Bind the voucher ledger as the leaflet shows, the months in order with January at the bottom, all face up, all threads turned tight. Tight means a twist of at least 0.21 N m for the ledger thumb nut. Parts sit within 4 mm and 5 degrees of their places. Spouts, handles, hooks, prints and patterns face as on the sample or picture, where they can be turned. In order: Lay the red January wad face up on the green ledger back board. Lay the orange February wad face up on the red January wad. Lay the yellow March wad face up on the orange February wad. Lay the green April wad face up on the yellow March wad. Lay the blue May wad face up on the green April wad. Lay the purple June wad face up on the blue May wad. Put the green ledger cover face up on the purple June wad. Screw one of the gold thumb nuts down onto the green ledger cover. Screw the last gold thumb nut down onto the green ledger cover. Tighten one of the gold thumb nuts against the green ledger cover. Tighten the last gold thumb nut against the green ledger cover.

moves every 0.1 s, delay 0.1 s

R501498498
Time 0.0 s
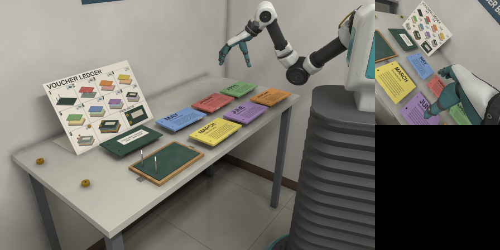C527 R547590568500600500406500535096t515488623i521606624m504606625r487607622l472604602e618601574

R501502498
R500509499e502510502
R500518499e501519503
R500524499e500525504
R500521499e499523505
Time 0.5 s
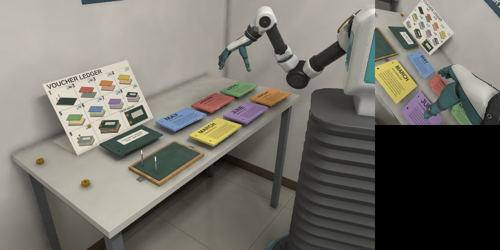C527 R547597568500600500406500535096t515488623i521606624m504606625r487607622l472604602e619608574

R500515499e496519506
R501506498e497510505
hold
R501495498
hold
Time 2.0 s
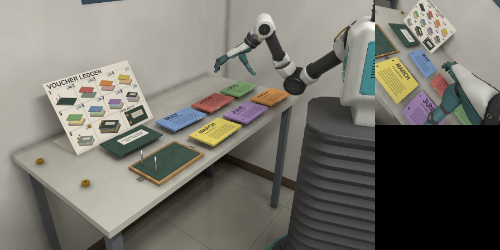C527 R547601568500600500406500535096t515465607i521629608m504629609r487628607l470621588e617613576

Rl499504495
hold
R500499498r500501500
R500499496499500501500
R499500494497500501500
R498500492495500501500
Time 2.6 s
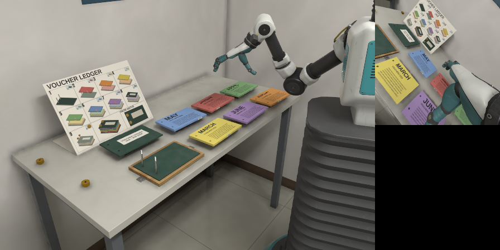C527 R547601567499600499406500535096t515464606i521630607m504631608r487631604l469624585e618613575

R497500490493500502500
R496500488491500502500
R496501486489501502500
R496501484487501503500
R495500482486501503500
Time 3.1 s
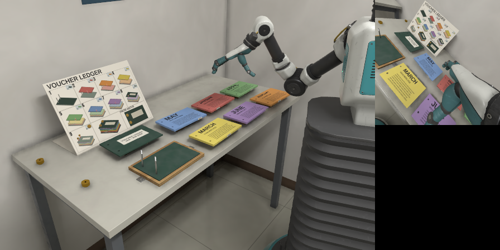C527 R544602561496598483407502536096t515464606i521630607m504631608r487631604l469624585e619615575

R495499480483501502500
R495497478481501502500
R496495477479502502500
R497494477476503501500
R497492477473504500500
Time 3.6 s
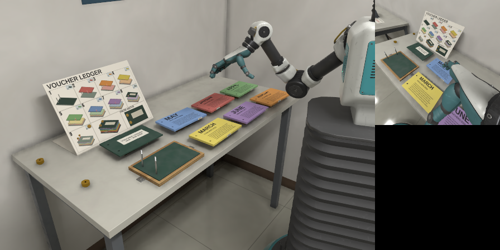C527 R541601550490587452407510536096t515464606i521630607m504631608r487631604l469624585e620617573

R497489477471505499500
R497485478469505498500
R497482480466505496500
R498479484464506494500
R498477488462506492500
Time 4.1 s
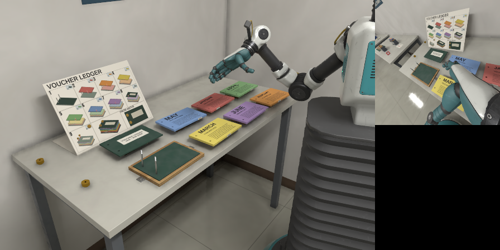C527 R539592537486543411412535531096t515464606i521630607m504631608r487631604l469624585e623619572

R497474493459506491500
R496472500457507489500
R495472507455507486500
R494472515453506484500
R492475523451505482500
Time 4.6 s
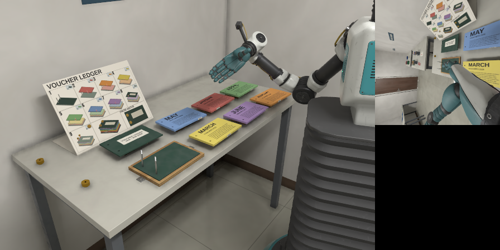C527 R536577538477479405423564504096t515464606i521630607m504631608r487631604l469624585e628623569

R491479532449504481500
R489484541447503479500
R488491548446503478500
R487500554445502478500
R487511560443500478500
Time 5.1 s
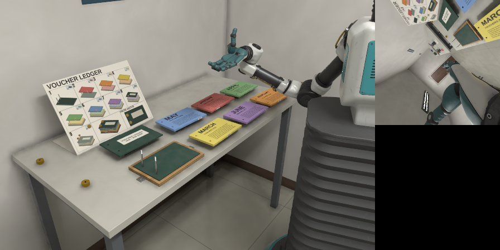C527 R530567561453422459446562444096t515464606i521630607m504631608r487631604l469624585e632626566

R488521564441499478500
R489532565440499479500
R491543565438499480500
R493551563436499482500
R495557558435499484500
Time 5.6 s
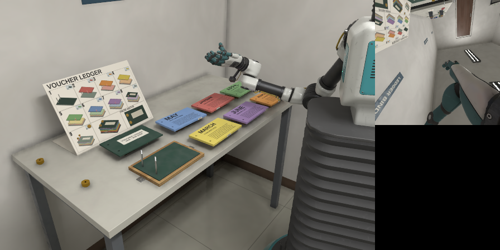C527 R524585599426446539459491409096t515464606i521630607m504631608r487631604l469624585e637629563

R496560549435499487500
R496562540435500490500
R494558529437501492500
R492550518441502493500
R489541509446503494500
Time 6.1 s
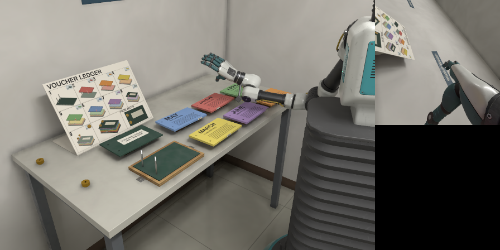C527 R522620622421523557452418468096t515464606i521630607m504631608r487631604l469624585e636631559

R487530502453504494500
R485520497461504494500
R485511495468504493500
R487507495474504491500
R490503495480504490500
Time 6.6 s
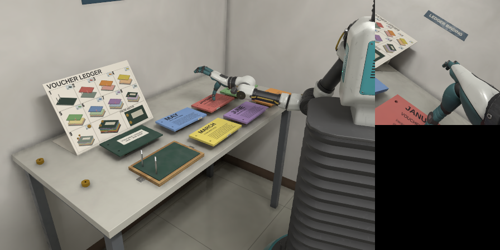C527 R514636622430567525444427538096t515464606i521630607m504631608r487631604l469624585e628630557

R493500495484503489500
R495498495487503488500
R498496496490503488500
R501495497493502487500
R504495498495502487500
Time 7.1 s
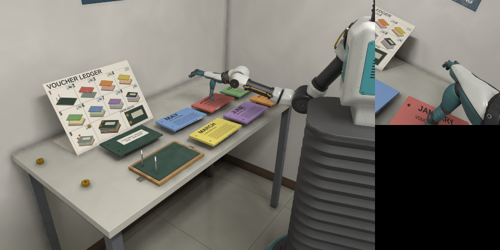C527 R513637620445582512435448555096t515464606i521630607m504631608r487631604l469624585e620626558

R506494499496501487500
R507494499497501487500
R509492500498501487500
R510492499498501488500
R510492499498500489500
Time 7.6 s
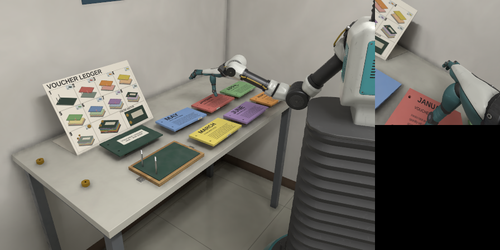C527 R517635619465594507426468560096t515464606i521630607m504631608r487631604l469624585e615622560

R510492499498500489500
R511492498498500490500
R510492498498501491500
R510492498499501492500
R509492498499500492500
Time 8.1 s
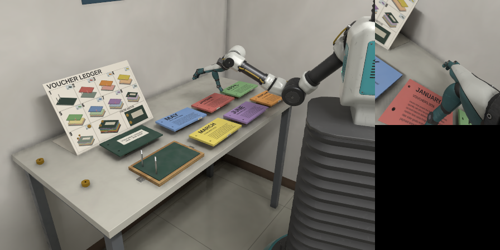C527 R522632619483598502423485562096t515464606i521630607m504631608r487631604l469624585e611619562

R509493497499500493500
R508494497498500494500
R507494497499500495500
R506494498499500496500
R505495498499500497500
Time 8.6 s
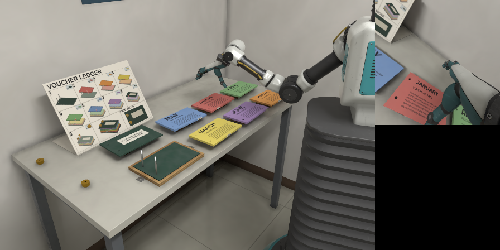C527 R527630618494600500422495562096t515464606i521630607m504631608r487631604l469624585e609617563

R504496499
R502497499500500499500
hold
R501498498
hold
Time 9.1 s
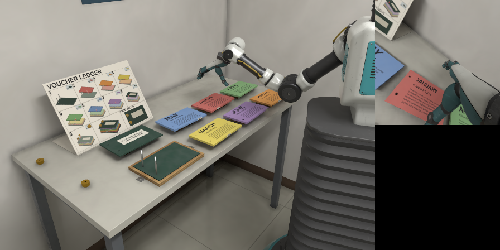C527 R528629618496600499422497562096t515464606i521630607m504631608r487631604l469624585e609617564

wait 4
R501497498
R501496498
hold
hold
hold
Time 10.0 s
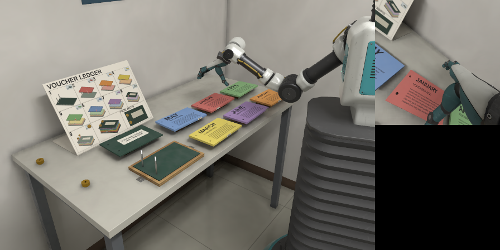C527 R528628617496600499422497562096t515464606i521630607m504631608r487631604l469624585e609617563

R501508498t500502502i500499501m500499500r500496503l501498502
R501521498t500511508i500493504m500495502
R501534498500500499500t500504503i500498502m500498501
R501540499t500514508i500492504m500495502r500499501
R501541499t500497499i500501501m500499503
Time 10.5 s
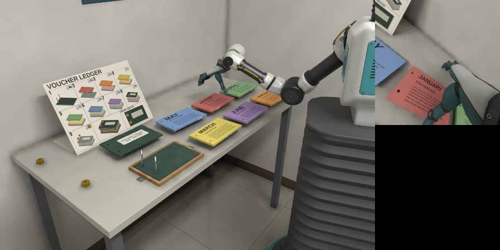C527 R528641617497600499422498562096t515471612i521625610m504627609r487627607l471620590e612620561

R501537499t500506504i500497502m500498501
R501528499t500493496i500503499m500501501
R501520499t500495497
R501510499
hold
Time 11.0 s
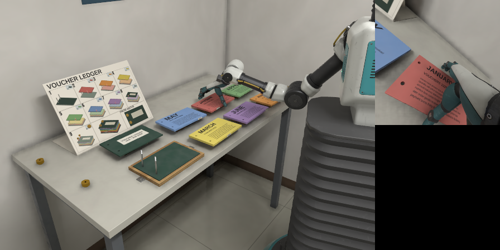C527 R529656617497600499422498562096t515468610i521626610m504627611r487627608l471620590e614623559

hold
hold
Rt500506505i500489509m500488509r500488509l501490509
Rt500512508
Ri500487509m500488509r500488509l500495505
Rt500504504i500496502r500495503l500497502
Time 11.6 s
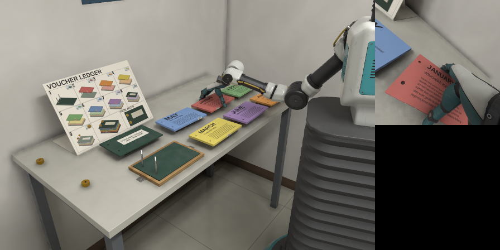C527 R529655617497600499422498562096t515473615i521618618m504617620r487617616l472611598e614623559

Rt500501500i500492503m500498500r500499500l500497502
Rt500516506i500485505m500494500r500496501
Rt501533510i499478507m500491501r500496502
Rt502538510i499476506m500490501r500495502
R501494498t502538510i499473508m500486504r500495502l499500500
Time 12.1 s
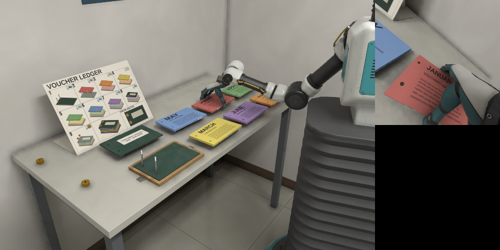C527 R529655617496600499422498562096t516477617i521614619m504613621r487614617l472606601e614623559

R500485498t501541508i499471508m500485504r500494502l499498501
R496473495500499500500t499541508
R490464488501497500500t498539508i500473507m501487502
R482467478501495500500t497532508i500476507m501489502r501496501
R475476469500493500500t497528507i500479506m501491501r501497501
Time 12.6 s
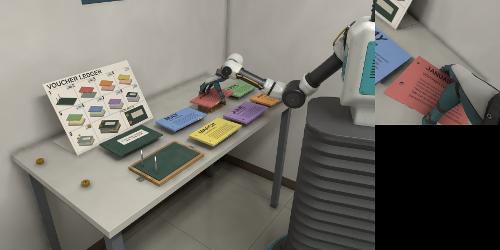C527 R524644613497600499419498559096t516477617i521614620m504612622r487612618l472601604e609621557

R471484465500491500500t497525506i500481506
R470487464500491500500t497521506i499482506m501492501r500497501
R470486464500491501500t497517505i499483506
R470486464500491501500t496514504i499483506m500491502
R471486466500492500500t496512503i500484506m500492502l500502499
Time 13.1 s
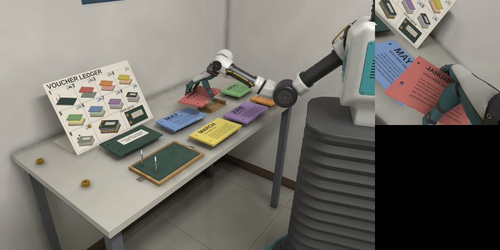C527 R508637595496600499411497545096t516478618i521616619m504614622r487614617l472601604e596615547

R472487466500492500500t496510503i500485506
R476489471500493501500t496509502m501493501
R483491478500495501500l500502499
R490493487500497500500t497507502i499486505m501494501
R496496494
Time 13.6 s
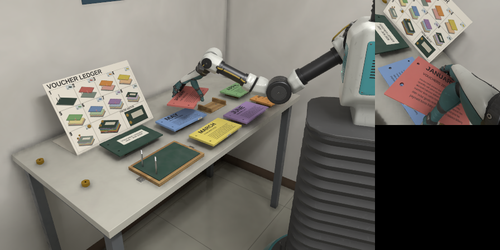C527 R497633583497600498407498535096t515478618i522616620m504614621r488614617l472603603e588609540

Rt498509503i499484506m500493502
Rt498512504
Rt498513504i499483506m500492502
Rt498512503i499484505m501493501
Rt498510503i499485505m501494501 B500503499
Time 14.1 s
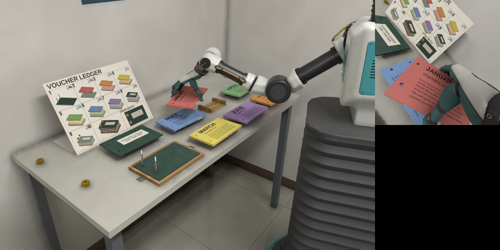C527 R496633583497600498406498535096t515478618i521615620m504613622r487614617l472604603e588608540

Rt498509503i499486505 B499509496
Rt498513504i499483506m501492501r501494502 B498517494
Rt498516505i499481507m501491502 B497524492
B497530489
Ri499482506r500494502 B496535487
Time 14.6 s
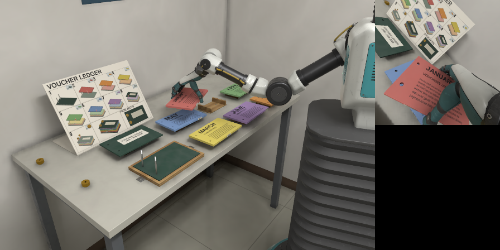C527 R496633576497600498407498538096t515477618i521615620m504613622r488613618l472604603e587608531

Rt498514504i499483505m500493501 B496541485
Rt498511503i499485505m500494501r500495502 B495546483
Rt498510503i499486505 B495551481
Rt498512504i499484506r500494502 B495554479
Rt498514504i499482506m501492501r501493503 B495559478
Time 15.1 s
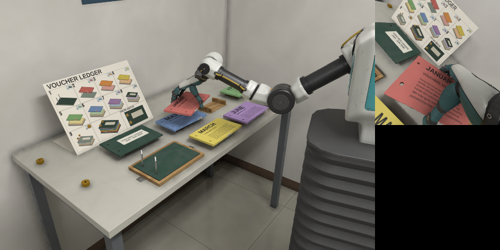C527 R496633561497600498410498544096t515478618i521615620m504614622r487614618l472604603e583608510

B494561477
Ri500483506 B494564477
Rt497513504r500492503 B494565476
B494566475
B494565475
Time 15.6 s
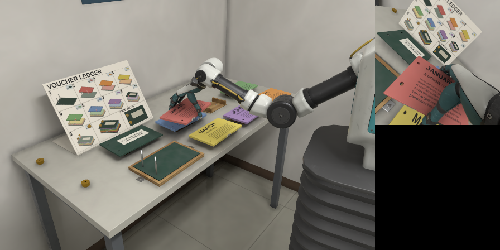C527 R494633540496600499415498552096t516477618i521615620m504613622r487613619l472604603e576608482

B494565476
B493565477
B494561478
Rt496512503i499484505m500494501r501491503 B494558478
B495555479
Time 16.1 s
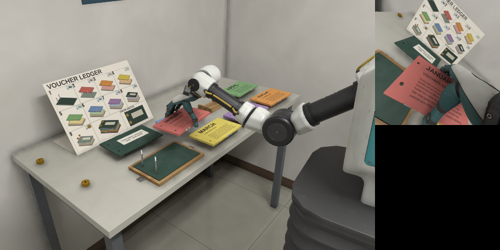C527 R490633520496600499419498559096t516477617i521615620m504613622r487613619l472604603e567608455

B495552480
Rt496515504i500482506m501492501 B495547483
Rt496519506i500480507m501491502r501490503 B495542484
Rt496520506i500479507m501490502r501489503 B496536486
B497530489
